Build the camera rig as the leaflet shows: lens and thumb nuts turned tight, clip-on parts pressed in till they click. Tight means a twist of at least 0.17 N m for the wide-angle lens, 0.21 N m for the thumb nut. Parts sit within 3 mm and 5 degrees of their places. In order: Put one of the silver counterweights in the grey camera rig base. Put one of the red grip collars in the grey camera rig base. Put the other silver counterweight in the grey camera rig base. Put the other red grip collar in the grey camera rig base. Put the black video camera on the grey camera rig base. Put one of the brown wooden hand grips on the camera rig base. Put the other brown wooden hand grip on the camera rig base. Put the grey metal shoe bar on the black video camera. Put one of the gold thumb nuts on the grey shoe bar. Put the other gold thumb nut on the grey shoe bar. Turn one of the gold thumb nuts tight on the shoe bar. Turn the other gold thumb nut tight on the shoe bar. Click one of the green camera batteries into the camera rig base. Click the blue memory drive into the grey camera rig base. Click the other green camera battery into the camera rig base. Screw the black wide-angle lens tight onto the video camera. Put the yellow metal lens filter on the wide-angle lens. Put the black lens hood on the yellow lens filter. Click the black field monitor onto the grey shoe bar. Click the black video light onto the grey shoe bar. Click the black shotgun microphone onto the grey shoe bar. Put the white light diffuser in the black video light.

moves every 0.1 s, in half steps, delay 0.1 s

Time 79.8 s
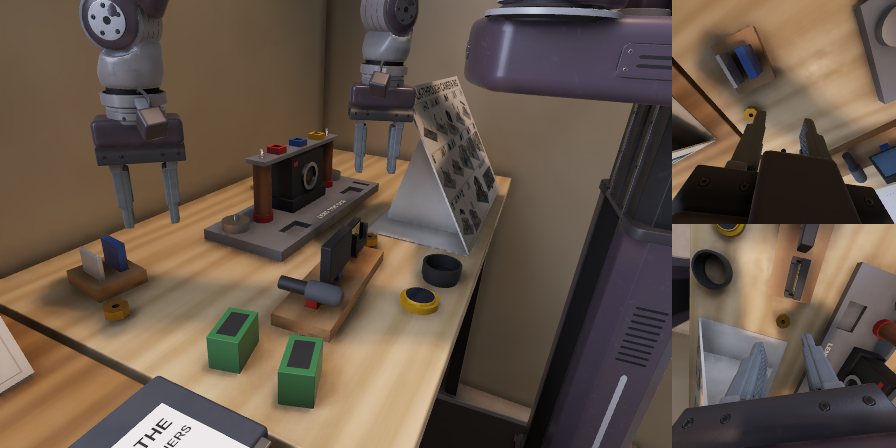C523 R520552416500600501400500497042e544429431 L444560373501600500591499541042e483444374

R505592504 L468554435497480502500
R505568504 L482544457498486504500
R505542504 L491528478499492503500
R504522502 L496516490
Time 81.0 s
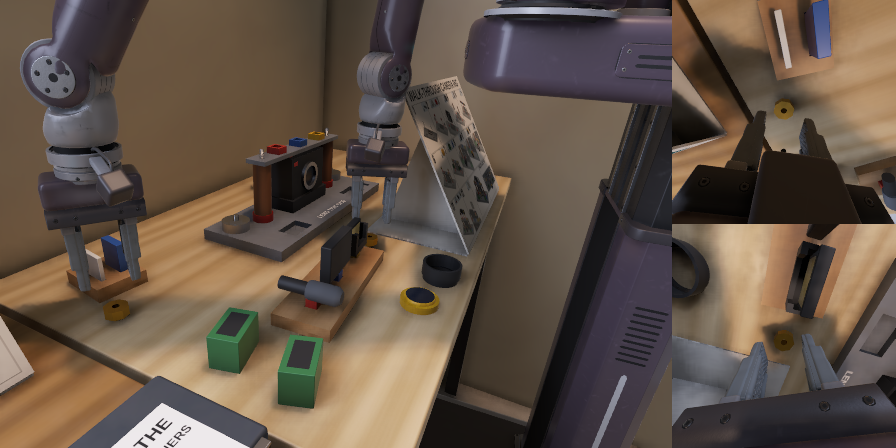C523 R520571417500600500400500497042e537448427 L437572360500600500585500553042e480459364

hold
hold
R504528510
R503552517
R502556515
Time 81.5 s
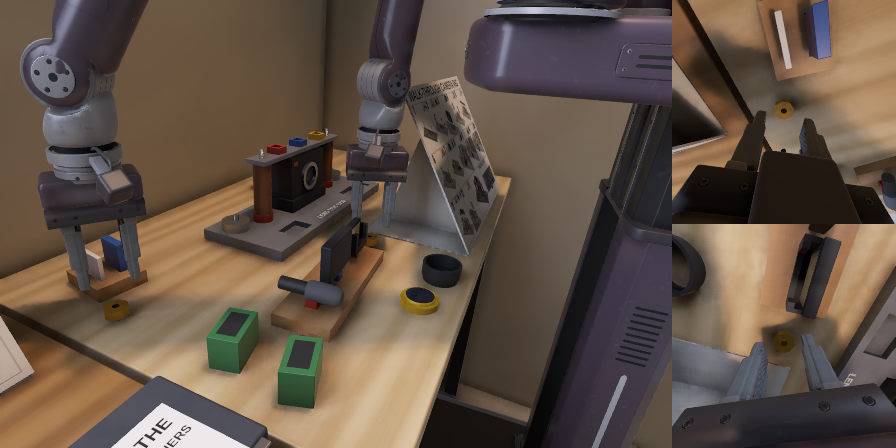C523 R520575418500600500400500497042e537450427 L437572360500600500585500553042e480460365

R503548508
R504528502
R503510501500500500460
R503502501500500500460
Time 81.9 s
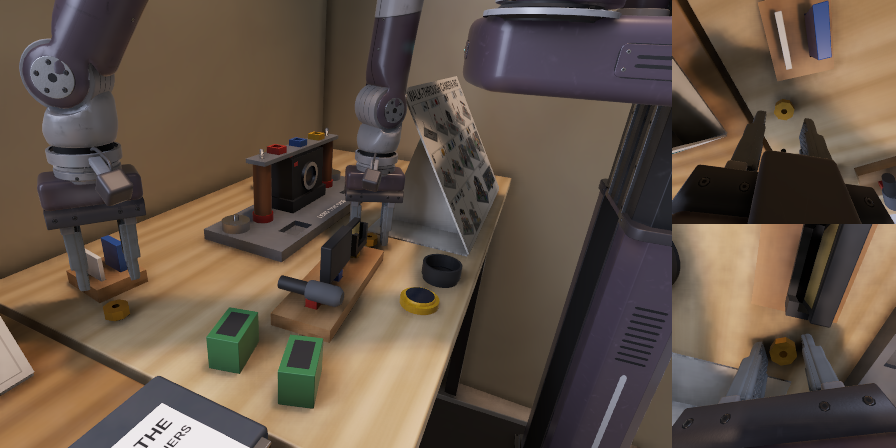C523 R520583419500600500400500497039e535459427 L437572360500600500585500553042e480459365

R501502502500500500473
hold
hold
hold
hold
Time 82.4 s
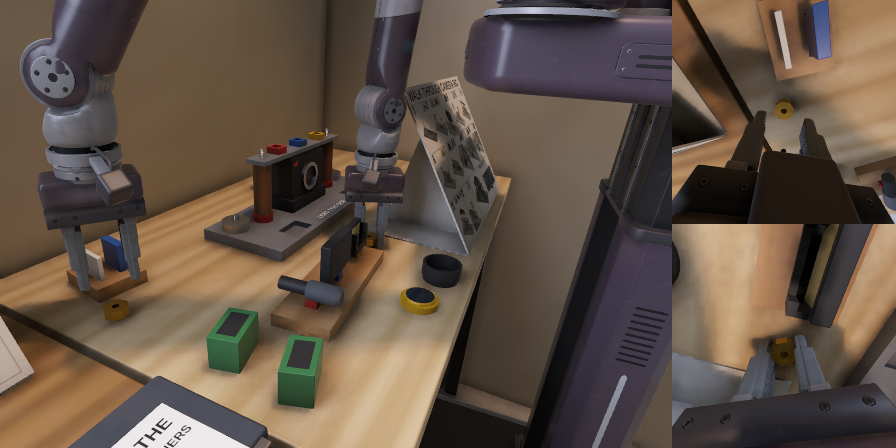C523 R520583419501600500400501497027e535459427 L437572360500600500585500553042e480460365

hold
R503500501
R503496501
R503486501
R503462501
R503436501
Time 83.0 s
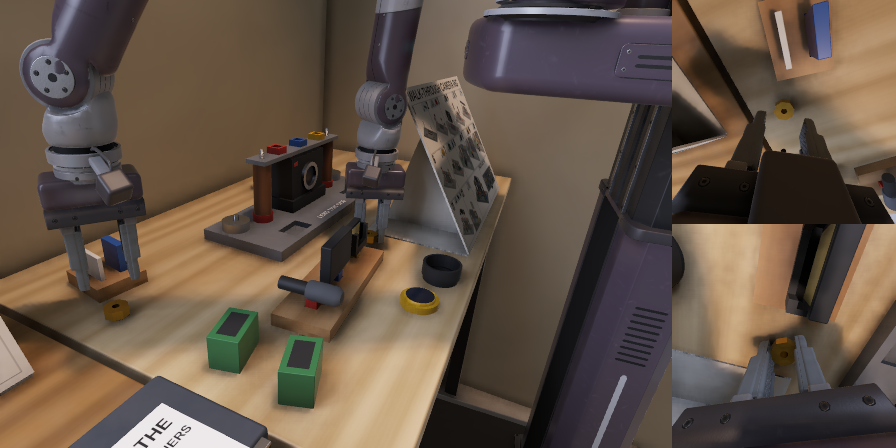C523 R520580419501600500400501497027e535457427 L437572360500600500585500553042e480460365

R501408502
R501390502
R503376501
R503372501
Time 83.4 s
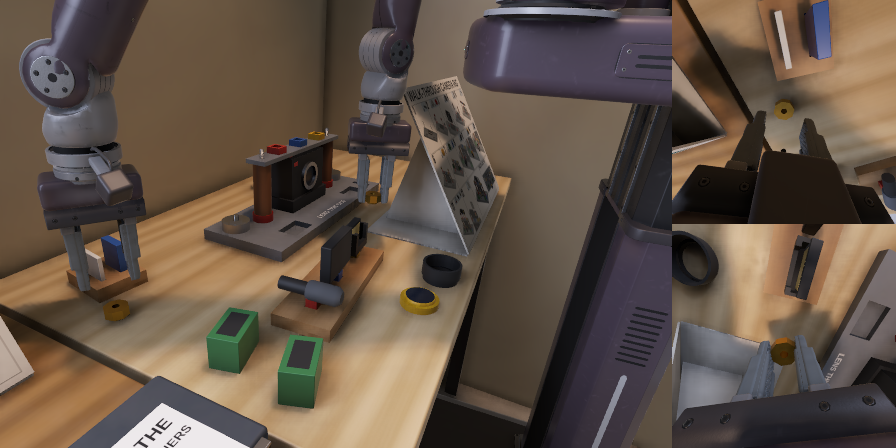C523 R520559419500600500400500497027e539440430 L437572360500600500585500553042e480460364

R501380502502498499500
R493390507502490499500
R471424521502464499500
R449460535502436499500
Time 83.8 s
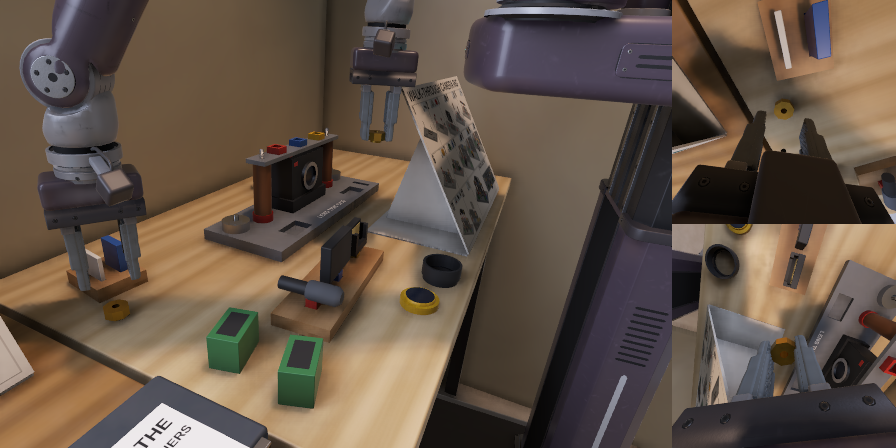C523 R519535420500600500400500491027e549419436 L437572360500600500585500553042e480460364

R435482543500420500500
R435494548500414500500
R443500552501412502500
R452502556501412502500
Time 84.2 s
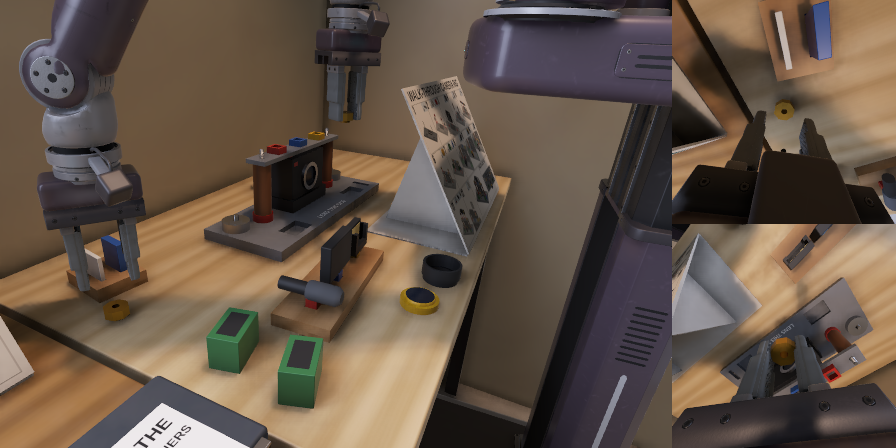C523 R505531429501600499423500436027e545418442 L437572360500600500585500553042e480460364

R458504557501412502500
R464504558503412501500
R470506561503412501500
R477506564501412502500e489510535
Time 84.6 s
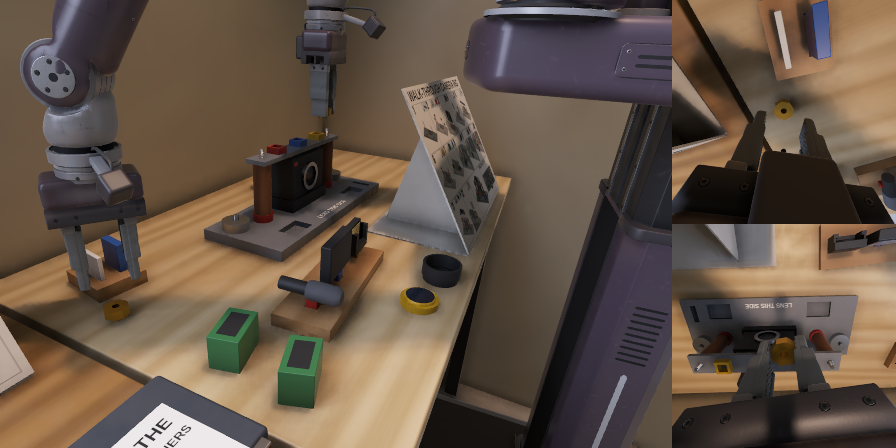C523 R496532441501600500477500403027e539420449 L437572360500600500585500553042e480459364

R484508569500412500500
R492508569500414500500
R497510570501412502500
R504512573501412502500
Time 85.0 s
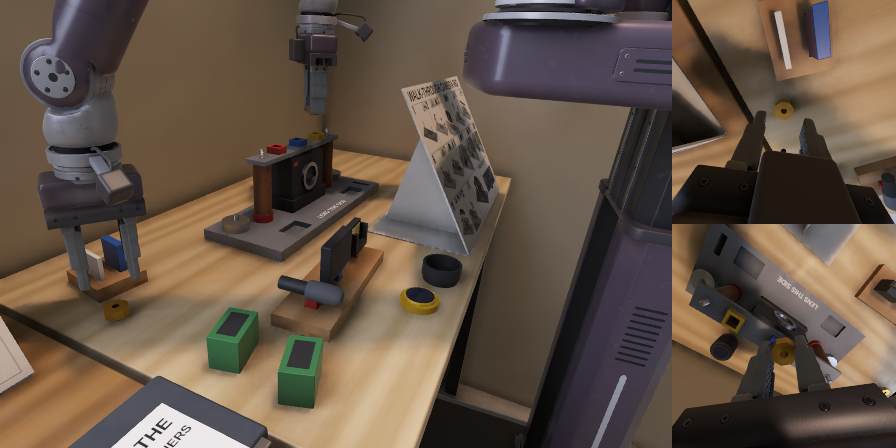C523 R493533455501600499541499409027e537423457 L437572360500600500585500553042e480459364

R512514575503412501500
R518516578503412501500
R522520573503422501500
R522522564500434500500
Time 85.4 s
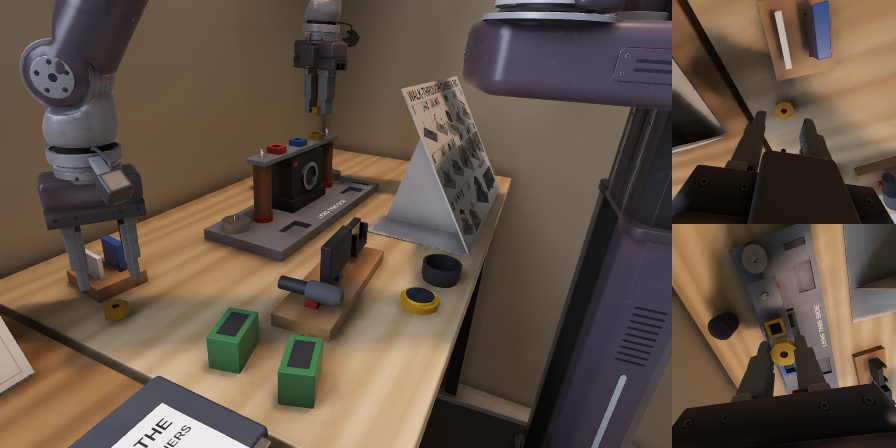C523 R495536471500600499587500452027e536424465 L437572360500600500585500553042e480460364

R517518541500454500500
R510514524503474501500
R507508512503488501500
hold
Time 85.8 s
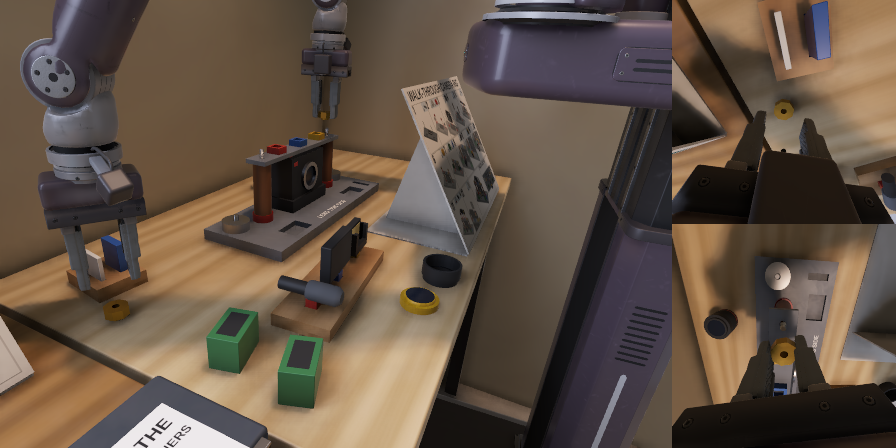C523 R498539479500600500598500479027e536425471 L437572360500600500585500553042e480460364

hold
R505508508
R508514516
R508518516
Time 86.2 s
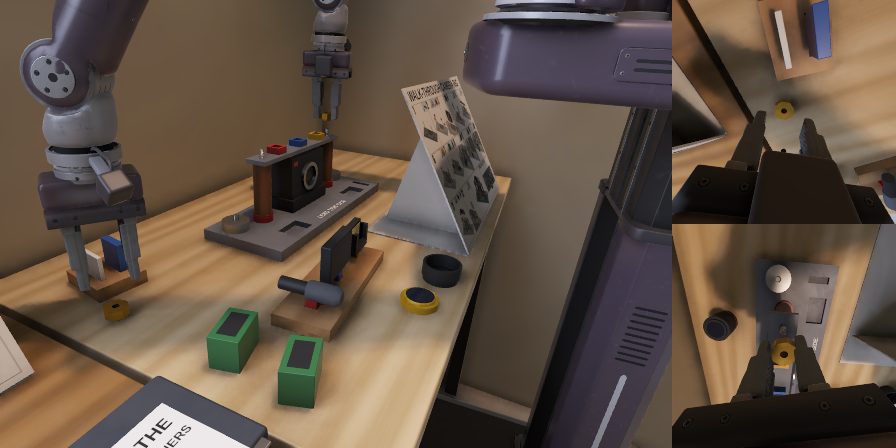C523 R498540480500600500598500480027e536426472 L437572360500600500585500553042e480460364

R506518513
R503514505
R501512502
R503514501
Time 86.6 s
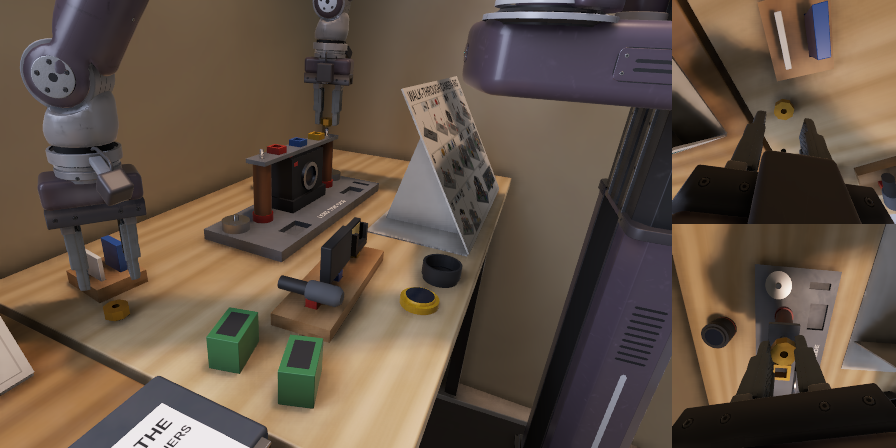C523 R499544482500600500598500479027e535428474 L437572360500600500585500553042e480460364

R503516501
R503516501
R503516501
R503512501
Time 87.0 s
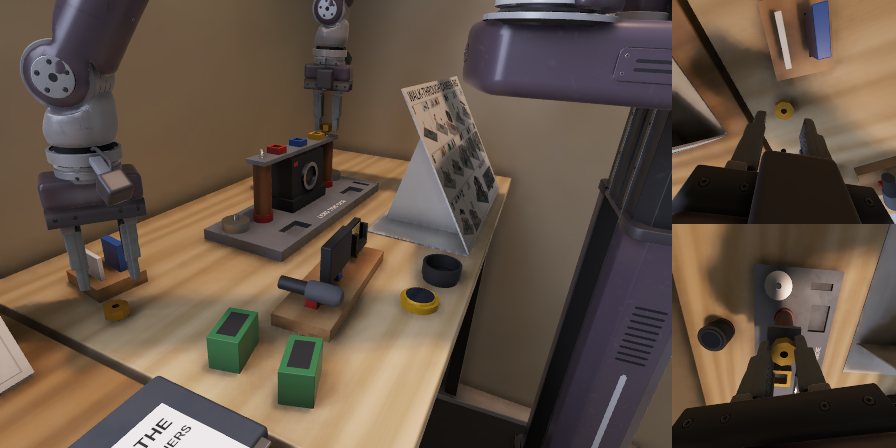C523 R499547482500600500598500479027e534430474 L437572360500600500585500553042e480460364

hold
hold
L503516501
L502534499
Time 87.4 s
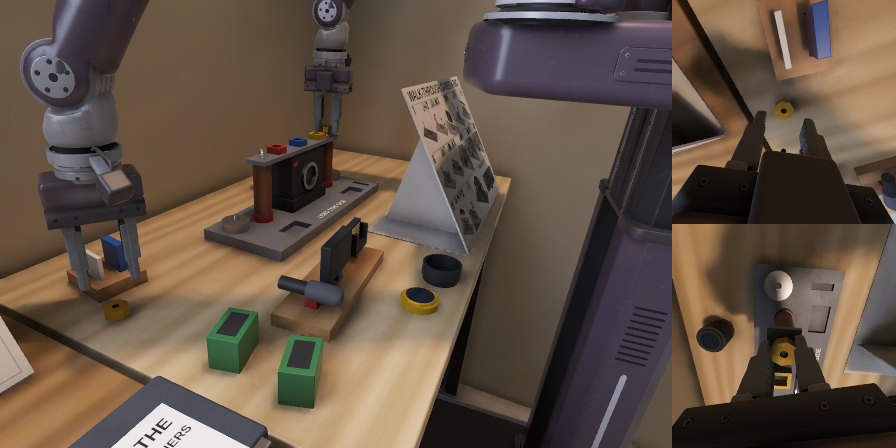C523 R499547482500600500598500479027e534431474 L437572360500600500585500553042e480460364

L502546499
L503548501
L503542501
L503528501
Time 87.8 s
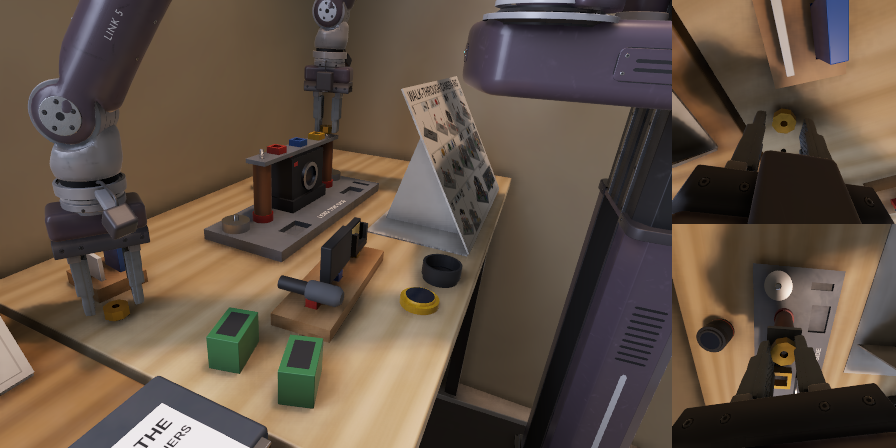C523 R499547482500600500598500479027e534431474 L437582360501600500585500553042e479468364

L501514502
L501504502500500500460
L501500502500500500460
L502500499500500500473
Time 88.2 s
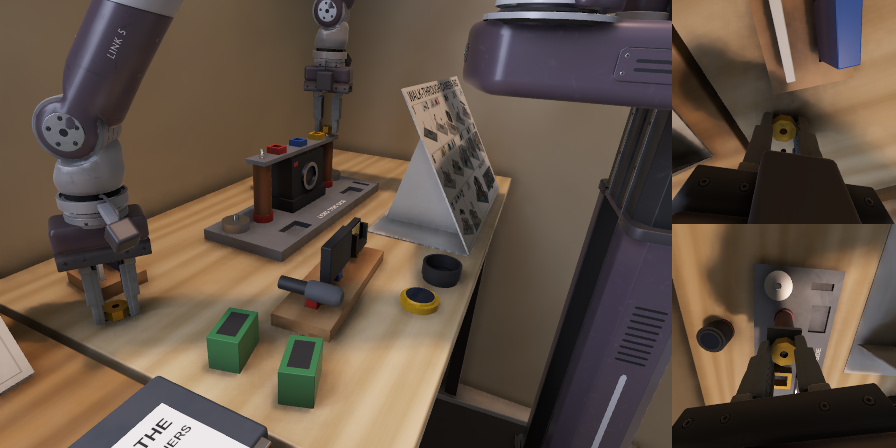C523 R499547482500600500598500479027e534431474 L437584360501600500585500553027e479472364

hold
hold
L501500502
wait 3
L503494501
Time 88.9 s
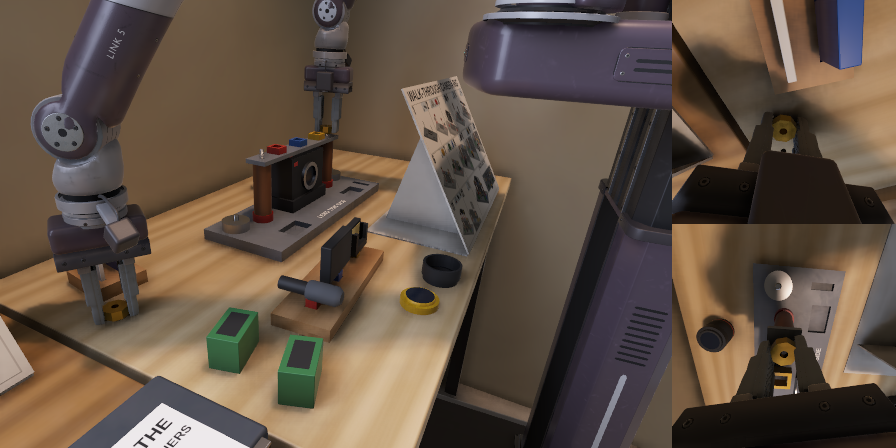C523 R499547482500600500598500479027e534431474 L437584360501600500585500553027e479472364

L504484502500496500500
L509466514500486500500
Re502500499 L515450528500474500500e496432517
L528440551500450500500
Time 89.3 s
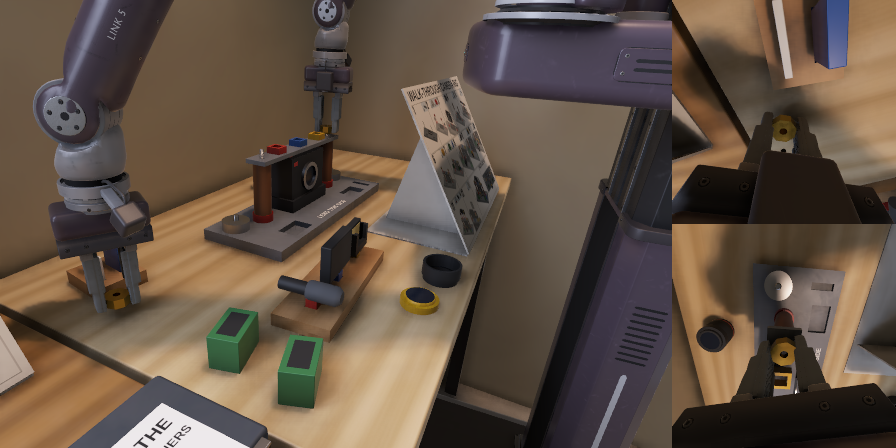C523 R499547482500600500598500479027e534431474 L438579362500600500581500559027e479468365

L538438571499428498500
L545440583501416497500
L545442587502412499500
L548444588502412499500
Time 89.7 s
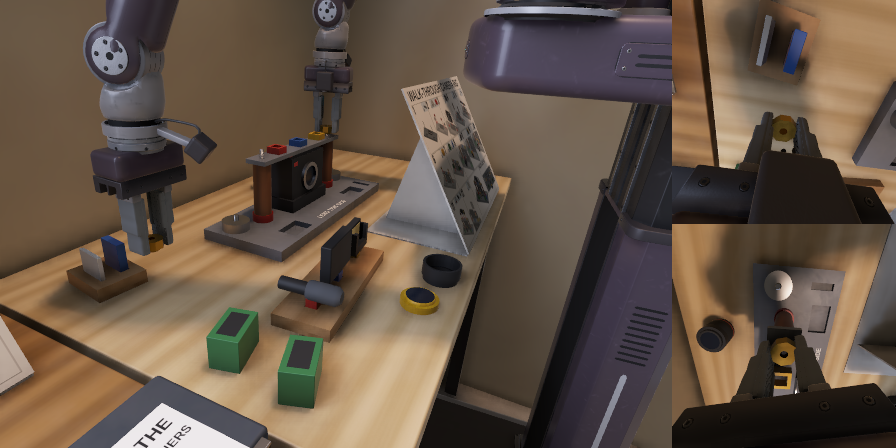C523 R499547482500600500598500479027e534431474 L446566376500600499539501592027e481450374

L547446586501412497500
L547448586501412497500
L545452587502412499500
L545454587502412499500
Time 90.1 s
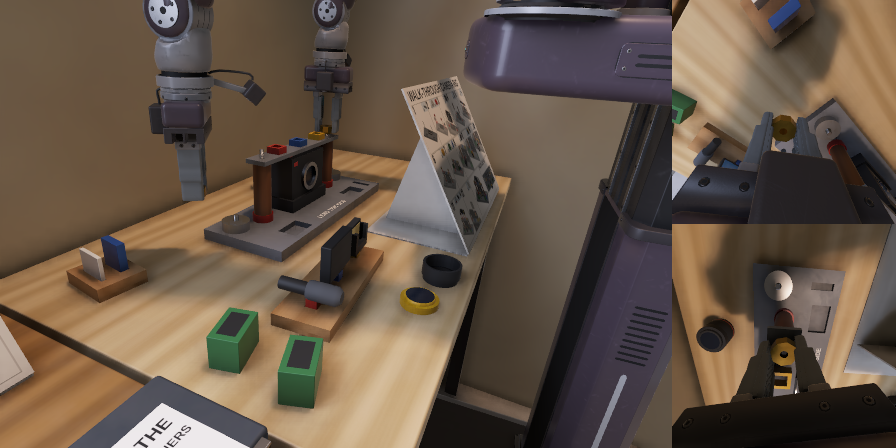C523 R499547482500600500598500479027e534431474 L455554395500600499475501597027e487437386

L547454586502412499500
L547456586502412499500
L546460584501412497500
L542468578501420497500
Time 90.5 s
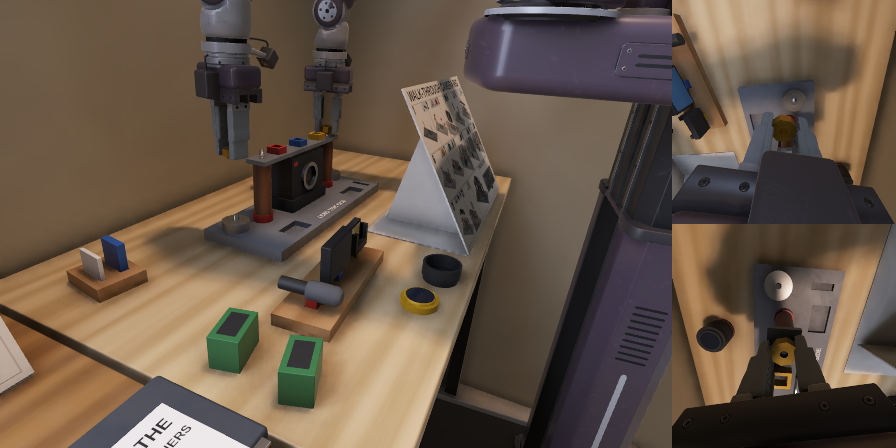C523 R499547482500600500598500479027e534431474 L465544413500600499422500562027e495427397

L534478566502432499500
L525490548502452499500
L515500528500472500500
L509504514500488500500
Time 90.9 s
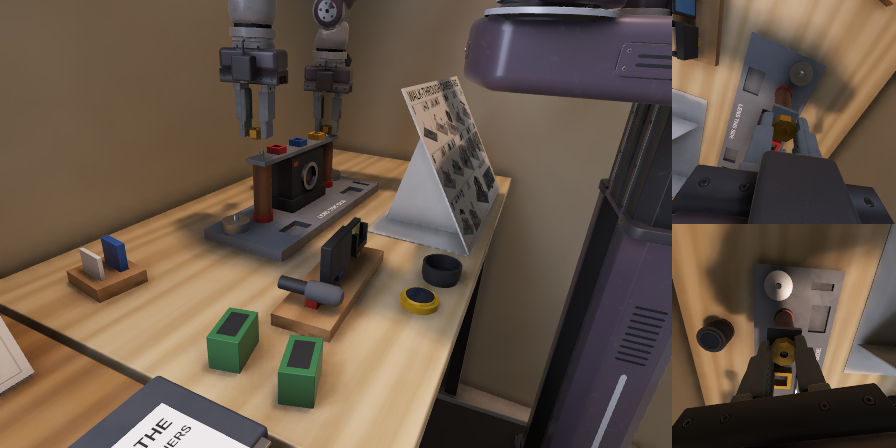C523 R499547482500600500598500479027e534431474 L471540425500600499403501523027e502424405

hold
hold
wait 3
L501500497
hold
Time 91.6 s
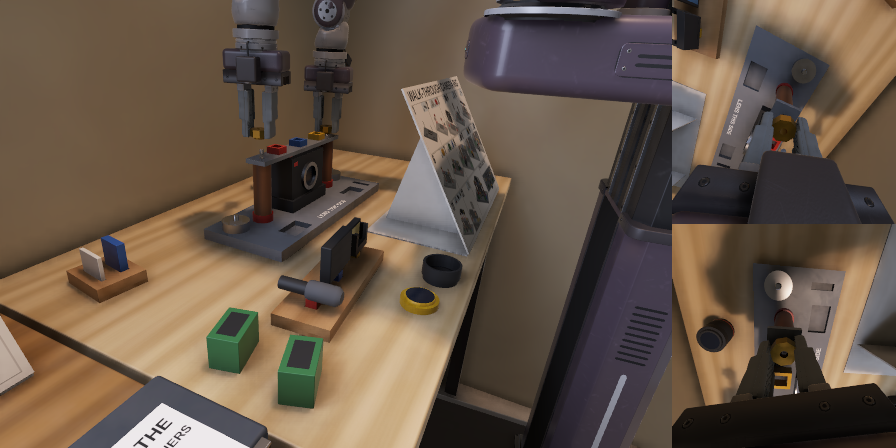C523 R499547482500600500598500479027e534431474 L471540426500600500402501520027e502424406

L502502499
hold
hold
L502506511
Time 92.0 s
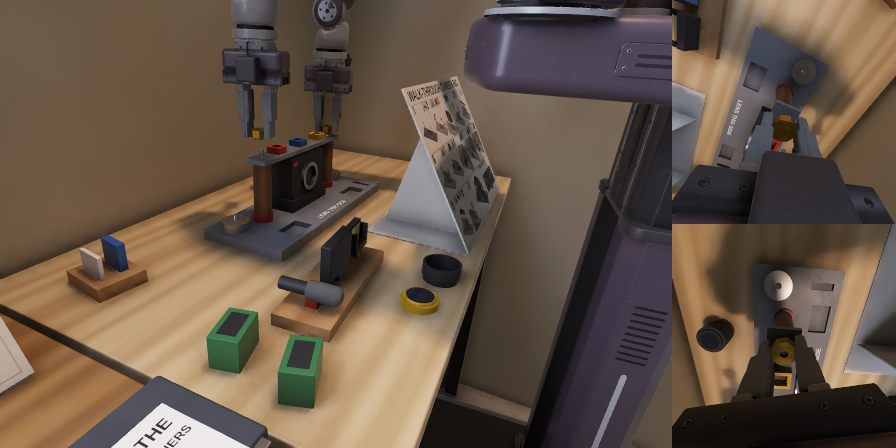C523 R499547482500600500598500479027e534431474 L471540425500600500402501520027e502424406

L505512518501500502500
L503516517
L504518510
L503516505
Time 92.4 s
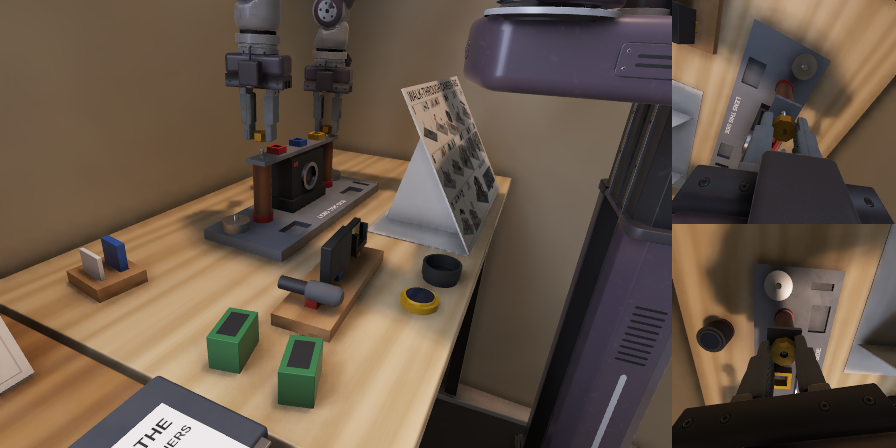C523 R499547482500600500598500479027e534431474 L471542428500600500402500520027e502426408

L501512502
L500512500
L502514499
L502518499
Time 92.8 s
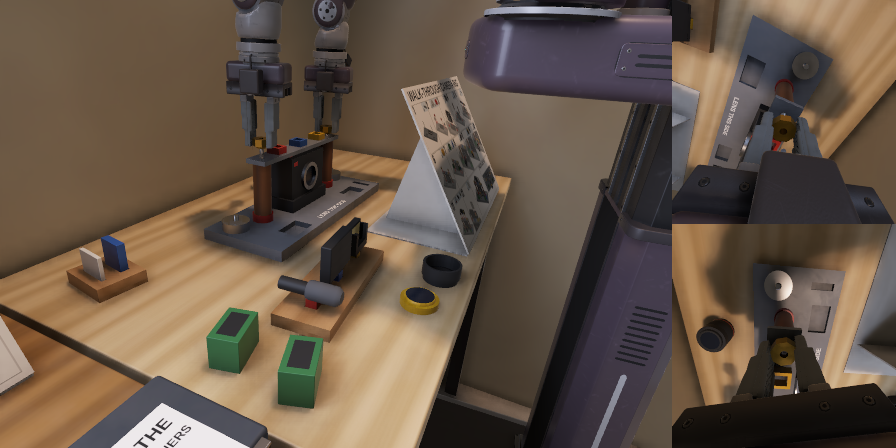C523 R499547482500600500598500479027e534431474 L471545429500600500402500520027e501428409

L502524499
hold
hold
L502524499
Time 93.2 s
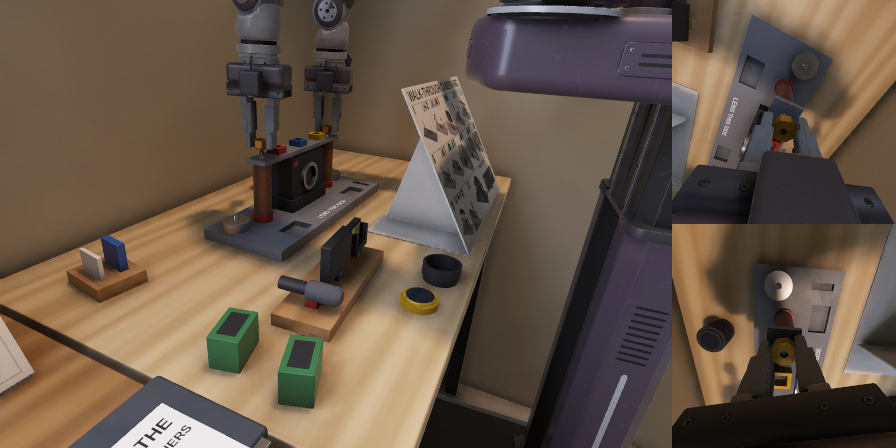C523 R499547482500600500598500479027e533432474 L471546429500600500402500520027e501429409

hold
L502520499
L502506499
L502490499
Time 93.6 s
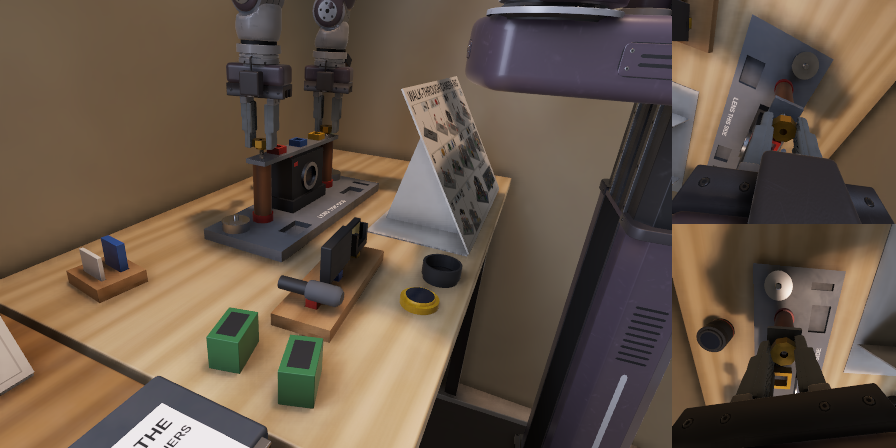C523 R499547482500600500598500479027e533432474 L471546429500600500402500520027e501429409

L502484499
L504486500
hold
hold
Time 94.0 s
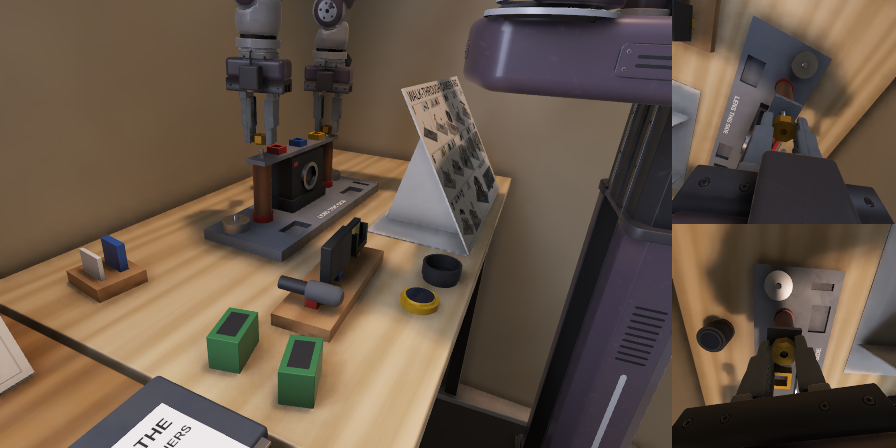C523 R499547482500600500598500479027e534431474 L472543429500600500402500520027e502427409

hold
L502504499504500500500
L502508499506500498500
L500510500
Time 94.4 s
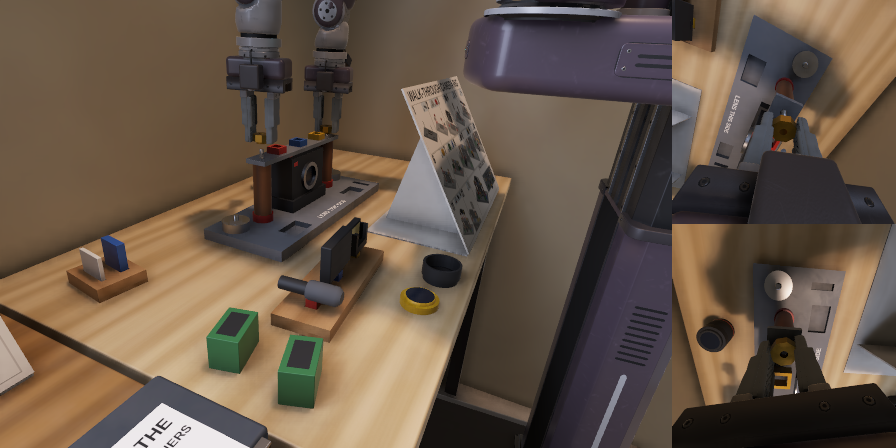C523 R499547482500600500598500479027e534431474 L472543429500600501402500520027e502426408

L502512499
L502512499
L503514501
L503518501
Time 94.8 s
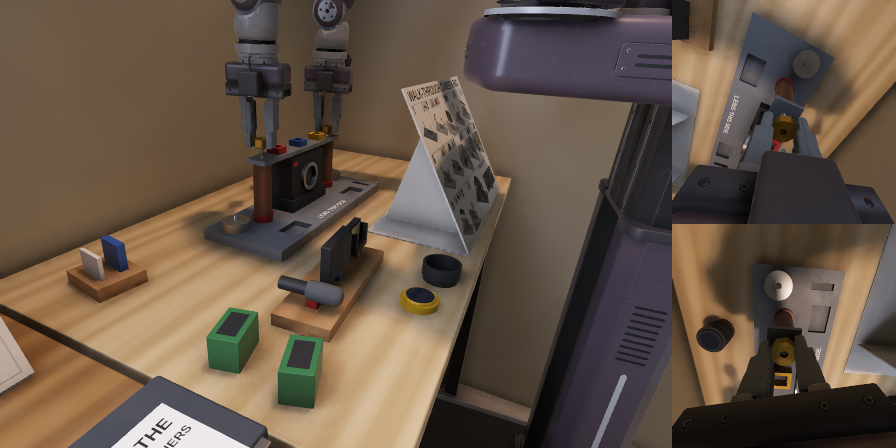C523 R499547482500600500598500479027e534431474 L472545429501600503402500520027e501428408

L500520500
L500512500
L501504502
hold
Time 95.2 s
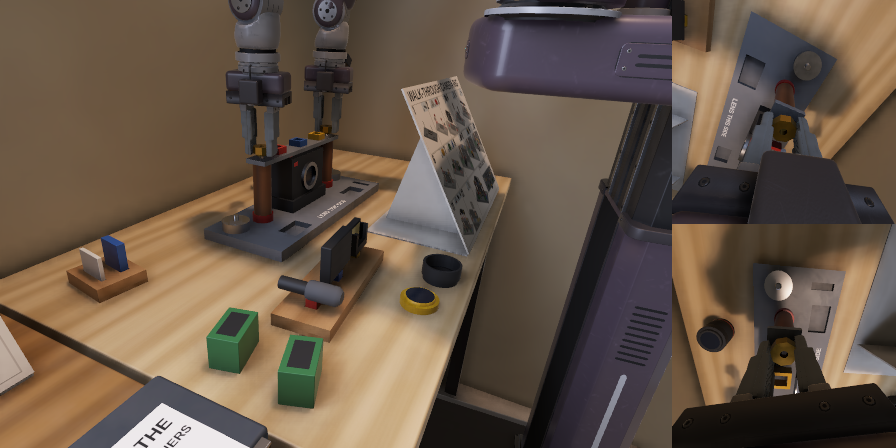C523 R499547482500600500598500479027e534431474 L472548428501600502402500520027e500430409

hold
R503504501500544500504 L501502502501548502504
R503504501500590500500 L501502502502596503500
R503504501500610500500 L501504502503614505500
R503504501500610500500 L501504502502614506500
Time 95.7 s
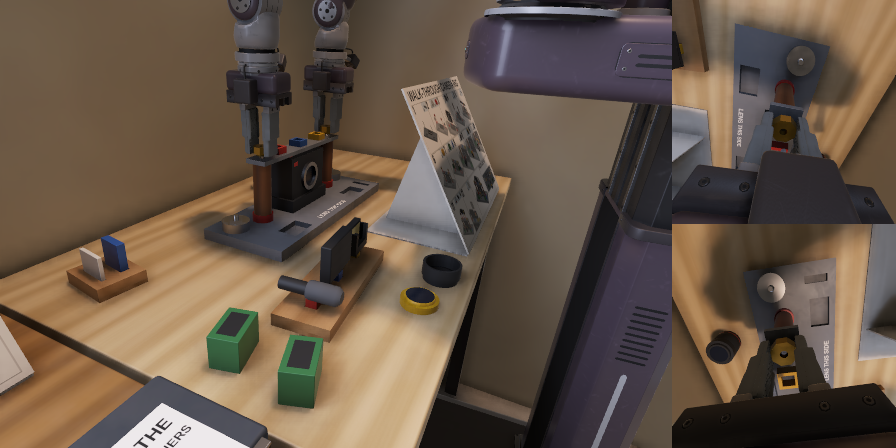C523 R499547482500600500587500450027e534431474 L472548428501600502415500552027e500431409

R503504501500610500500 L501504502502616506500
R503504501500610500500 L501502502503616505500
R503504501501612502500 L501504502503618505500
R503504501501612502500 L501504502504618507500
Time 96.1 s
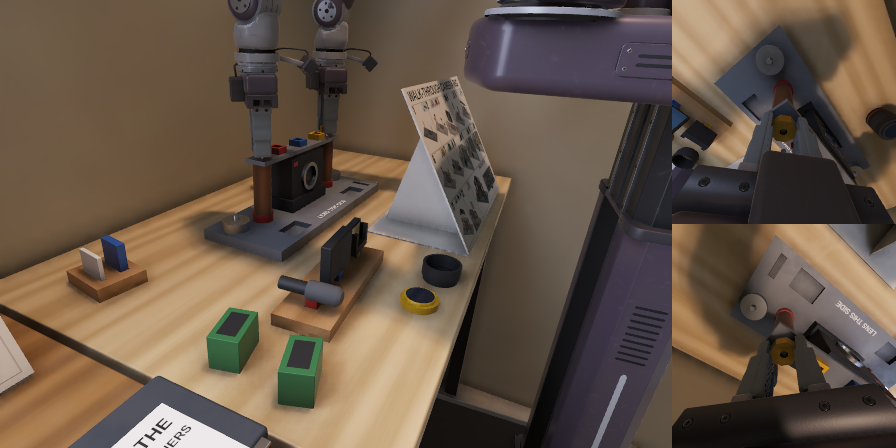C523 R499547482501600500524500403027e534431474 L472548429501600502483499599027e500431409

R503504501500610500500 L501504502503616505500
R503504501500612500500 L501504502503616505500
R503504501501612502500 L500504500503616505500
R503506501501612502500 L502504499503616505500
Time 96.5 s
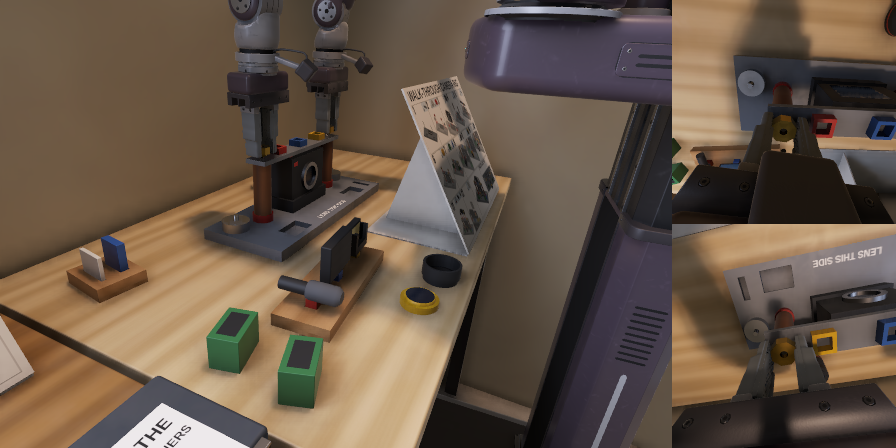C523 R499547482501600500446500416027e533431474 L472549429501600502564498577027e500431409

R503506501501610502500 L502504499502616503500
R503506501500610500500 L500504500500616504500
R503506501500612500500 L500504500502616506500
R503506501501612502500e506504498 L500504500502616506500e502496499
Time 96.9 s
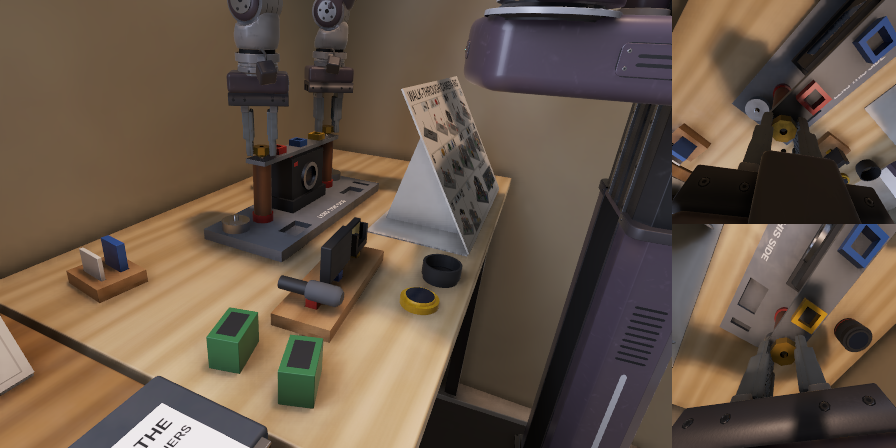C523 R499547482501600500402501481027e533431474 L472549429501600502600499501027e500431408

R503506501501610502500 L500504500502616506500
R503506501501612502500 L500504500502618506500
R503506501501612502500 L500504500503616508500
R503506501501612502500 L500504500503618508500
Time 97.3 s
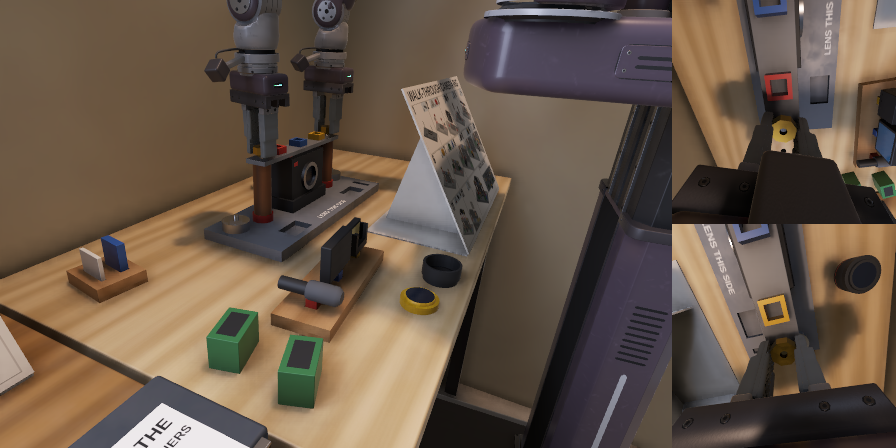C523 R499547482501600500419501558027e534432474 L472549429502600502566500425027e500432408

R503506501503610501500 L500504500504616507500
R503506501503604501500 L500502500503608505500
R503506501501566502500 L500502500503568505500
hold
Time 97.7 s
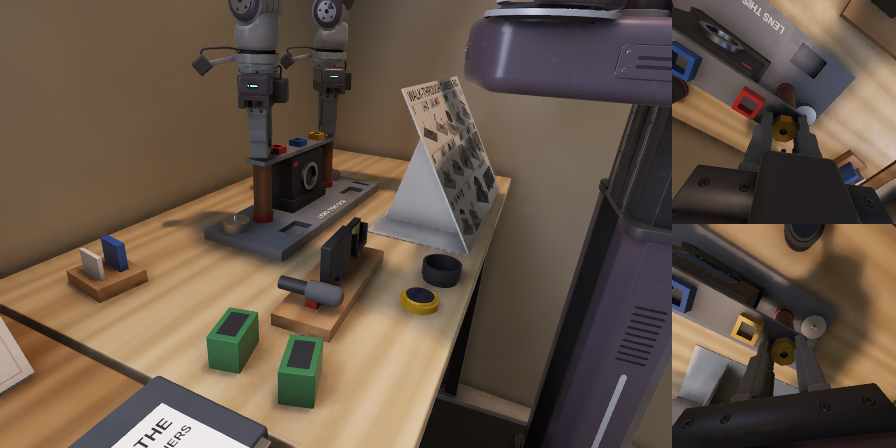C523 R499548482501600500485500599027e534432474 L472549429501600502488502401027e501432408

hold
L500502500503500501500
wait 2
R503506501502500499510 L500504500503500501510
R503506501502502499509 L500502500503500501509
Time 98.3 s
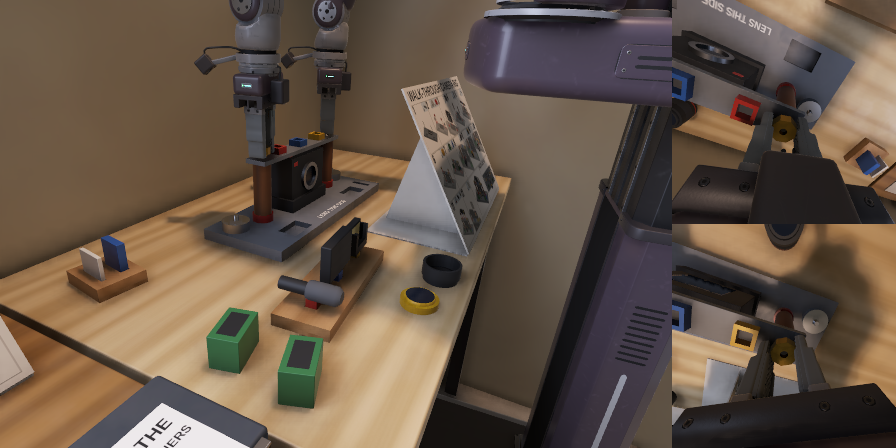C523 R499548482500600500496500600027e534432474 L472549429501600502476502403027e501431408

hold
hold
R502498499500492500500 L503502501500492500500
R502500499500452500500 L503502501499452498500
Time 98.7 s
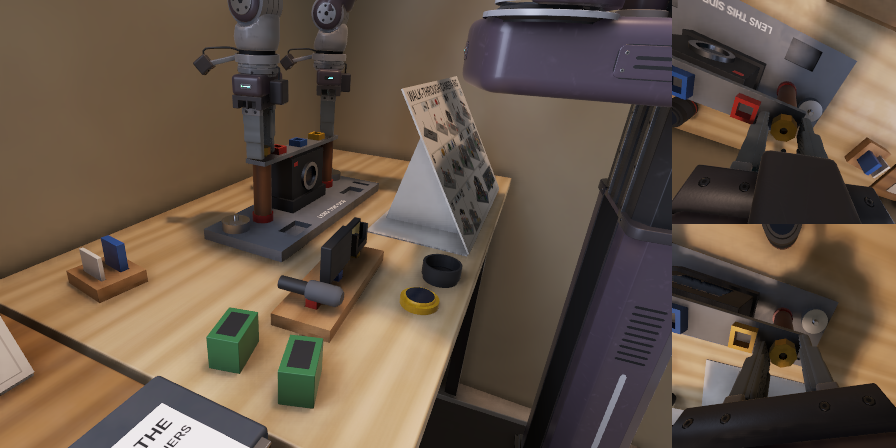C523 R499548483501600500496500600036e534432474 L471549429501600503476503403036e501431408

R502502499500410500500 L502502499501410497500
R502502499500390500500 L502502499500392496500
R502500499500386500500 L502500499500386496500
R502500499500386500500 L502500499500386496500
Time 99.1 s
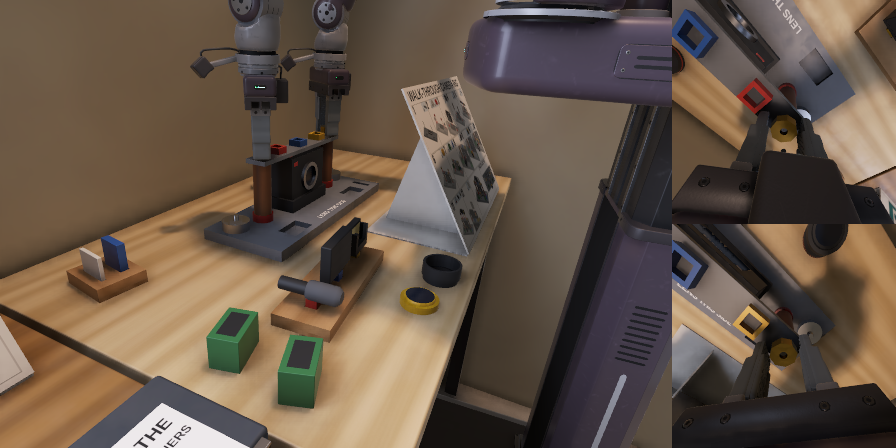C523 R499548483501600501445500583036e534432474 L471549429501600503530503405036e501431408

R503502501499386498500 L502500499498386497500
R503502501499386498500 L502502499498386497500
R502502499499388498500 L503502501500388496500
R502502499500386500500 L502502499500386496500
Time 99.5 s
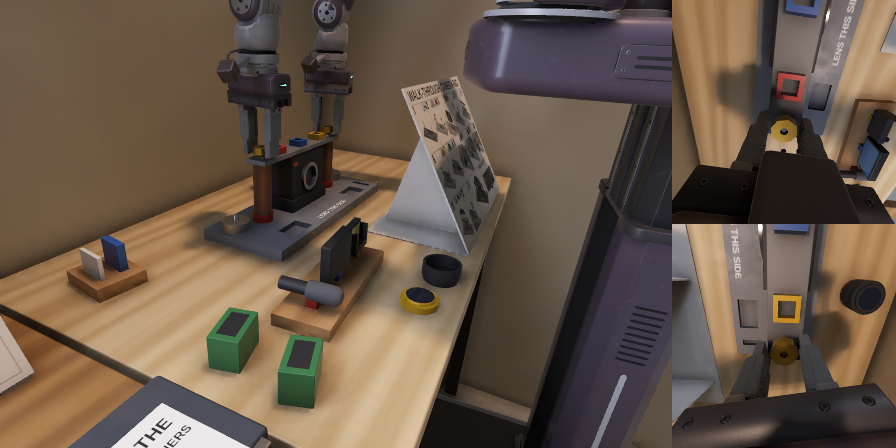C523 R499548483501600500401501514036e534432474 L471549429500600502592501460036e501431408

R502502499500386500500 L502502499500386496500
R502500499500388500500 L502502499500388496500
R502500499500386500500 L502502499500386496500
R500502500500386500500 L502502499498386497500
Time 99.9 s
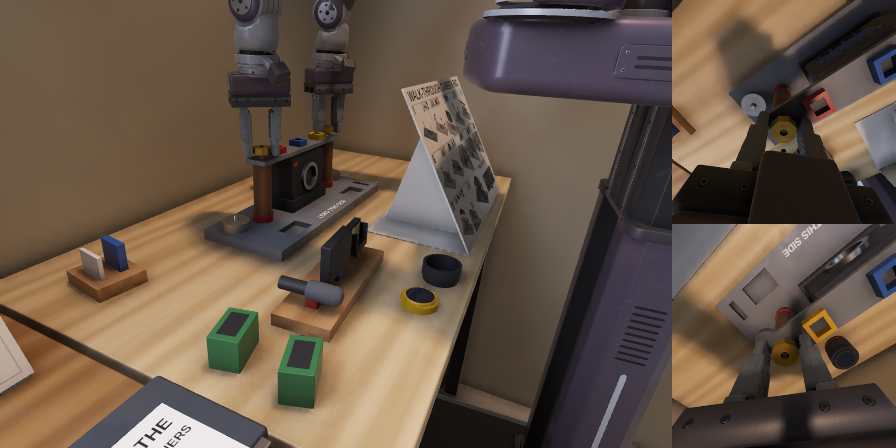C523 R499548483501600500424501435036e533432474 L472549429501600503591498542036e500431408

R500502500499386498500 L502500499498386497500
R502502499499388498500 L502500499501388497500
R503502498500386500500e508502497 L502502499501386497500e499496498
R503502498500386500500 L502502499500386496500
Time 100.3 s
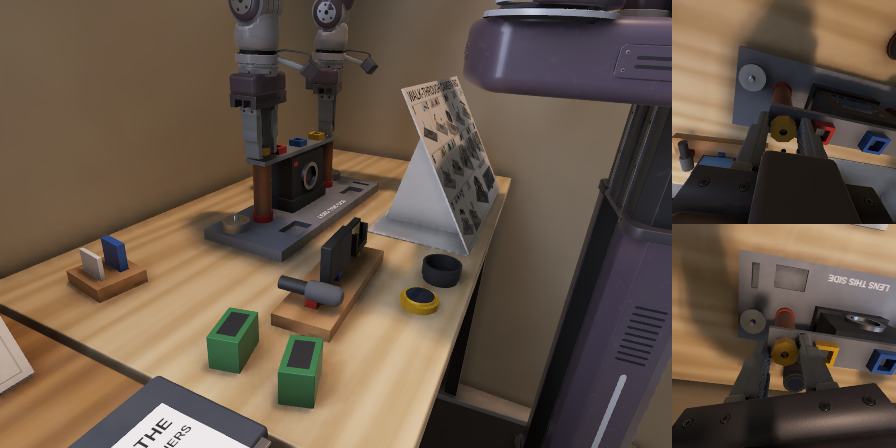C523 R499548483501600500498500400036e533432474 L472549429501600503529497596036e500431408

R502500499500384500500 L503502501500384496500
R502500499502386499500 L500500500501386497500
R503502501502388499500 L502502499500388496500
R502502499500386500500 L502502499500386496500
